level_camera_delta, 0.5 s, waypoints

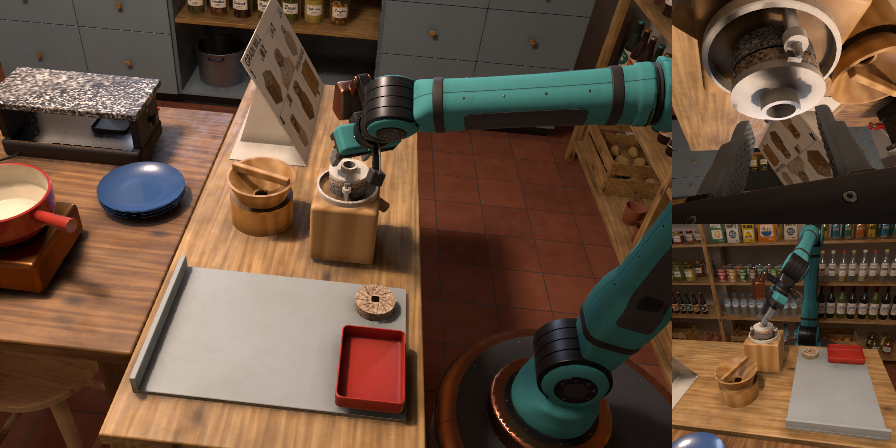R 62 645 972, -23 79 56, -93 0 -37, 52. Camera 860, 3 64 77, 100 -5 0

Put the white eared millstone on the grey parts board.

R500511500500500500500
